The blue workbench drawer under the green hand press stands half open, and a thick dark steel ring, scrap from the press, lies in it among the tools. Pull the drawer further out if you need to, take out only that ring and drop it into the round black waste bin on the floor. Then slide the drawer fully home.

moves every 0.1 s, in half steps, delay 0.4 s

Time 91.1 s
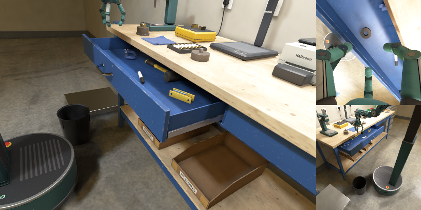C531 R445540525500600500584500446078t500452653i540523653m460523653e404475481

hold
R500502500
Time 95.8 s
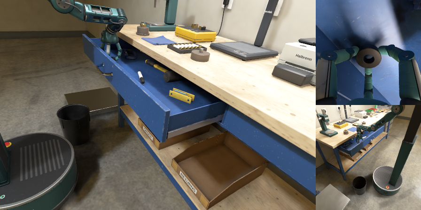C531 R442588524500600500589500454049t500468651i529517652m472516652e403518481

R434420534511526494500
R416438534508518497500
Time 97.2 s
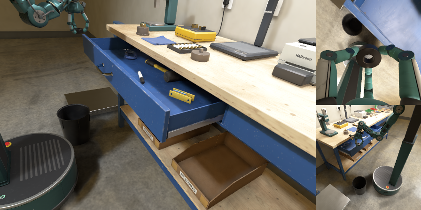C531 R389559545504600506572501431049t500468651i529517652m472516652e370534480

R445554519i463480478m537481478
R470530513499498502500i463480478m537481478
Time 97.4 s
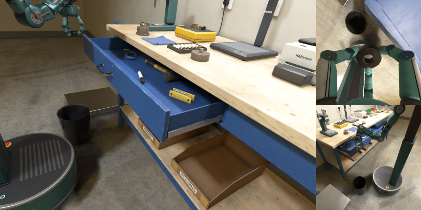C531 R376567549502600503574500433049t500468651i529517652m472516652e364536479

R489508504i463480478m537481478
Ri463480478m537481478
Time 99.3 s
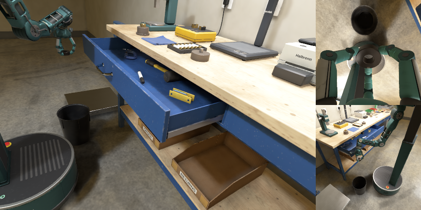C531 R363598554500600500577500436049t500468651i529517652m472516652e360553479

R500540500i462481478m538482478e500542500
R500538500i462481478m538482478e500542500
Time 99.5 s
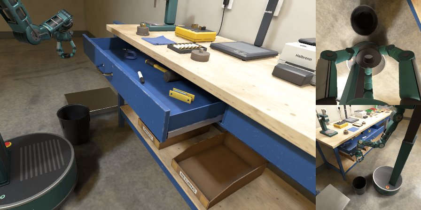C531 R362602554500600500577500436049t500468651i529517652m472516652e360558479

R500540500i462481478m538482478e500542500
R500538500i462481478m538482478e500542500
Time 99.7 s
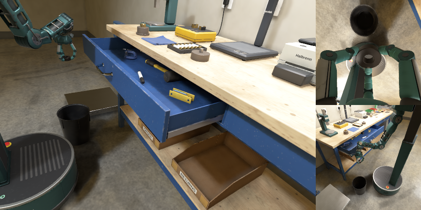C531 R362607554500600500577500436049t500468651i529517652m472516652e360562479

R500538500i462481478m538482478e500542500
R500538500i462481478m538482478e500542500
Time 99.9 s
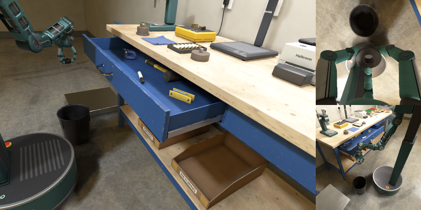C531 R362610554500600500577500436049t500468651i529517652m472516652e360565479

R501540498i462481478m538482478e500542500
R501538498i462482478m538482478e500542500
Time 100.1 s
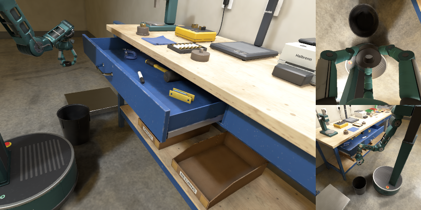C531 R362616554500600500577500436049t500468651i529517652m472516652e360571480

R500538500i462482478m538482478e500542500
R500540500i462482478m538482478e500542500
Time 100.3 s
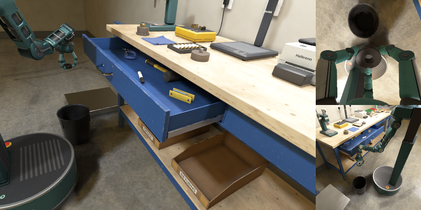C531 R362619554500600500577500436049t500468651i529517652m472516652e360574480

R500540500i462482478m538482478e500542500
R500540500i462482478m538482478e500542500
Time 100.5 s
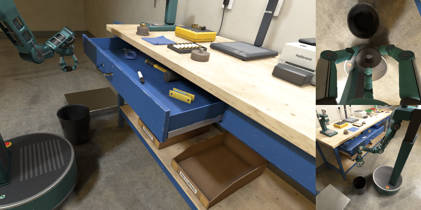C531 R362624554500600500577500436049t500468651i529517652m472516652e360578480

R500536500i462482478m538482478e500542500
R500528500i462482478m538483478e501540503
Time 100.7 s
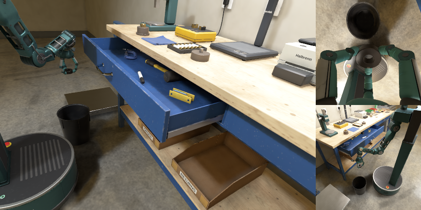C531 R362629554500600500577500436049t500468651i529517652m472516652e360585480

R500518500i462482478m538483478e501530503
Ri462482478m538483478e500516500
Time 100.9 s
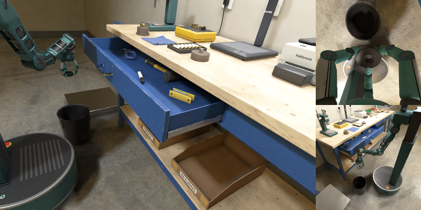C531 R362634554500600500577500436049t500468651i529517652m472516652e360589480

R500500500i462482478m538483478
Ri462482478m538483478
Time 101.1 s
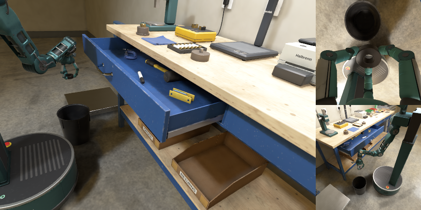C531 R362637554500600500577500436049t500468651i529517652m472516652e360592480

Ri462482478m538483478
Ri462482478m538483478
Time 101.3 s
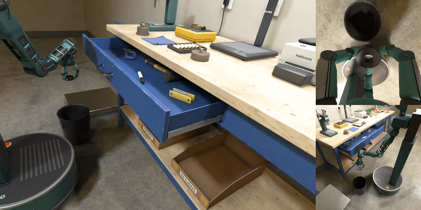C531 R362639554500600500577500436049t500468651i529517652m472516652e360596480

Ri462482478m538483478
R498502499i462482478m538483478
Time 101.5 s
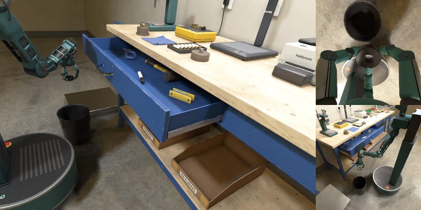C531 R362639554500600500577500436049t500468651i529517652m472516652e360596480

R498510499i462482478m538483478e500510500
R501520498i462482478m538483478e500522500
R501530498i462482478m538483478e500534500
R500538500i462482478m538483479e500540500
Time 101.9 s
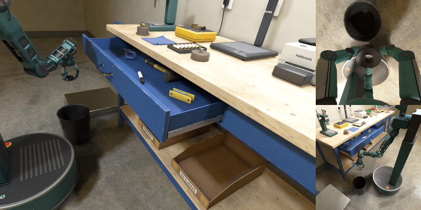C531 R362639554500600500577500436049t500468651i529517652m472516652e360596480

R500546500i462482478m538483479e500542500
R500550500i462482478m538483478e501542498
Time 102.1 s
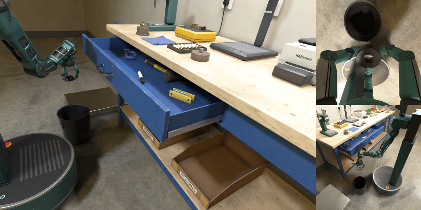C531 R362641554500600500577500436049t500468651i529517652m472516652e360598480

R500548500i461482478m538483478e501542498
R500542500i461482478m538483478e500542500
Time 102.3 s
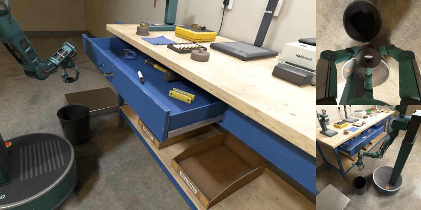C531 R362645554500600500577500436049t500468651i529517652m472516652e360602480

R500538500i461482478m538483478e500542500
R500536500i461482478m538483478e500542500
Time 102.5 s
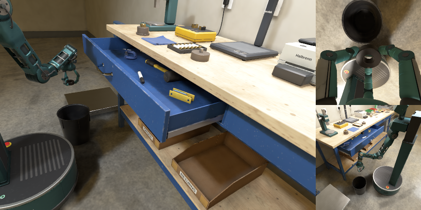C531 R362650554500600500577500436049t500468651i529517652m472516652e360606480

R500538500i461482478m538483478e500542500
R500540500i461482478m539483478e500542500
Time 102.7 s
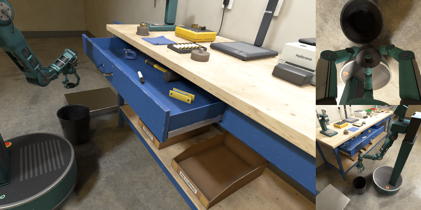C531 R362656554500600500577500436049t500468651i529517652m472516652e360611479

R500540500t500527488i461482478m539483478e500542500
R500540500i461482478m539483478e500542500
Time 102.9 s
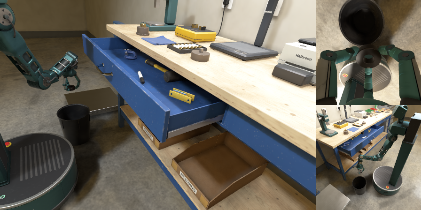C531 R362660554500600500577500436049t500468651i529517652m472516652e360616479

R500538500i461482478m539483478e500542500
R500540500i461482478m539483478e500542500
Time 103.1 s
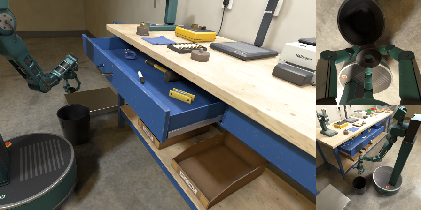C531 R362663554500600500577500436049t500468651i529517652m472516652e360618479

R500538500i461482478m539483478e500542500
R500540500i461482477m539483478e500542500
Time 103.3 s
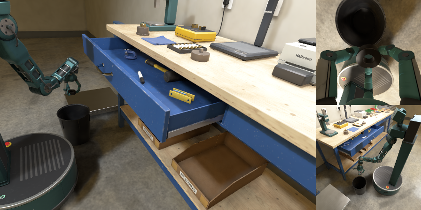C531 R362669554500600500577500436049t500468651i529517652m472516652e360624479

R500540500i461482477m539483478e500542500
R500540500i461482477m539483478e500542500
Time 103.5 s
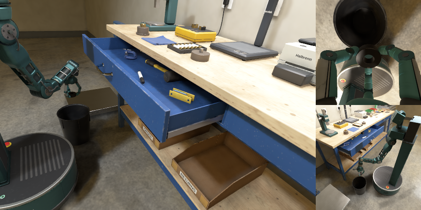C531 R362673554500600500577500436049t500468651i529517652m472516652e360629480

R500540500i461482477m539483478e500542500
R500540500i461482477m539483478e500542500
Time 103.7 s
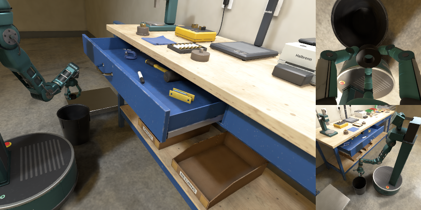C531 R362678554500600500577500436049t500468651i529517652m472516652e360633480

R500538500i461482477m539483478e500542500
R500538500i461482477m539483478e500542500
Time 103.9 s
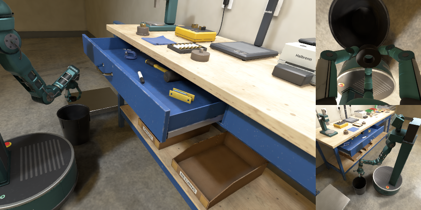C531 R362681554500600500577500436049t500468651i529517652m472516652e360636480

R500538500i461482477m539483478e500542500
R500536500i461482477m539483478e500542500
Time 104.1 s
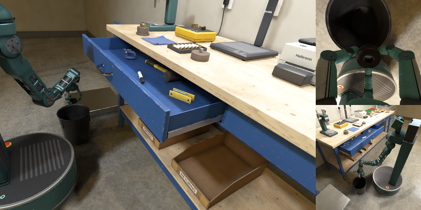C531 R362687554500600500577500436049t500468651i529517652m472516652e360642480

R500526500i461482477m539483478e501542503
R500516500i461482477m539483478e501528503
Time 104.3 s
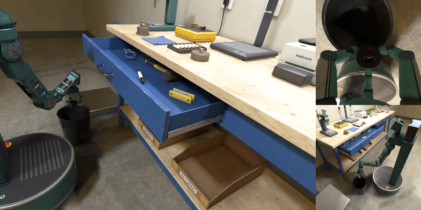C531 R362690554500600500577500436049t500468651i529517652m472516652e360645480

Ri461482477m539483478
R500500500i461482477m539483478
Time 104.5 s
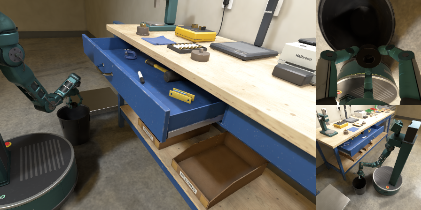C531 R362696554500600500577500436049t500468651i529517652m472516652e360651480

Ri461482477m539483478
Ri461482477m539483478
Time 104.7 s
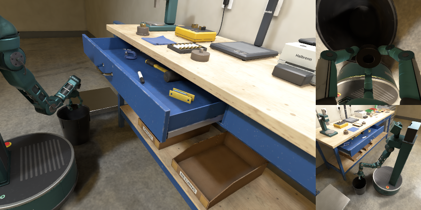C531 R362698554500600500577500436049t500468651i529517652m472516652e360654480

Ri461482477m539483478
R499500502t500525490i464484481m537485481
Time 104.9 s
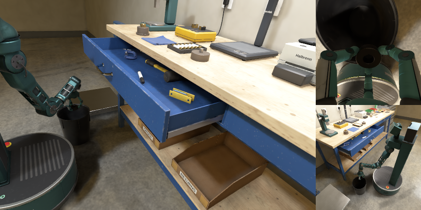C531 R362699554500600500577500436049t500468651i529517652m472516652e360655480

R486516516t500519493i470488486m530489486
R470538532500498500500t500515495i474491490m526492490
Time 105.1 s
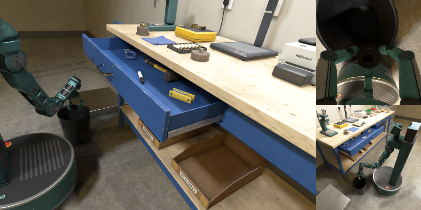C531 R362699554500600500577500436049t500468651i529517652m472516652e360655480

R463564538500496500500t500512496i477493492m523494492
R467586533502496501500t500510497i480494493m520495493
R481602518502494501500t500509497i481495494m519496494
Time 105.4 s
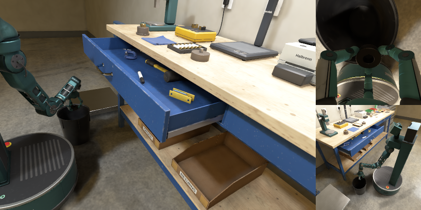C531 R361700555500600500577500436049t500468652i529517652m472516652e360655481

R493608506502494501500t500508498i483496495m517497495
R499602502502494501500t500507498i484496495m516497495
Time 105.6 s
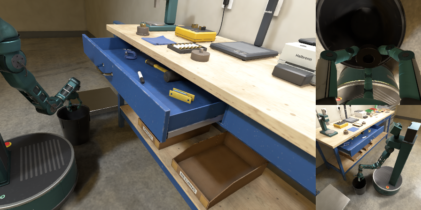C531 R357707559500600499578500437049t500467652i529517652m472516652e359653484

R500590500502494501500t500506498i487496496m512497496
R501566498t500502499i495499499m505499499
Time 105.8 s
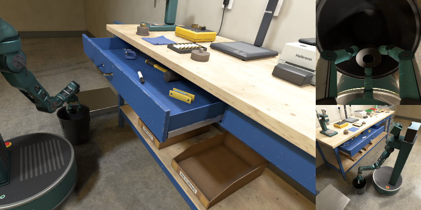C531 R355715561499600500578500438050t500467652i529517652m471516652e359653485

R501542498501498498500t500500499i501500500m499500500
R502518501t500499500
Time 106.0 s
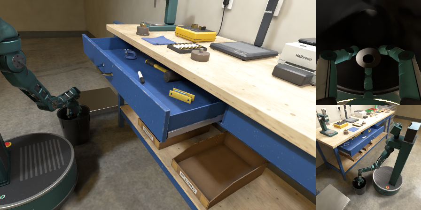C531 R355726561499600499580500440050t500467652i529517652m471517652e359652487

Rt500498500i501501500m499501500
Rt500495501i504502500m496502500
